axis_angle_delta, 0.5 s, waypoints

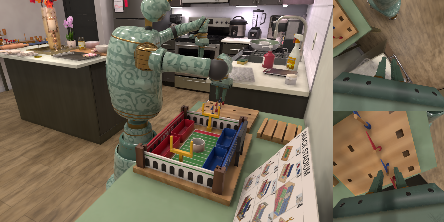R 490 -61 92, 1 1 -100, -70 71 0, 31. L 429 266 266, -1 -1 -100, -25 97 0, 15. Base. Camera 111 -1271 566, 5 91 -41, 100 -6 0

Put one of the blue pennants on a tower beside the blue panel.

right position: 0.2 -0.3 -5.1; rotation: -0.74 0.27 -0.62 0.7
left position: 0.0 0.0 0.0
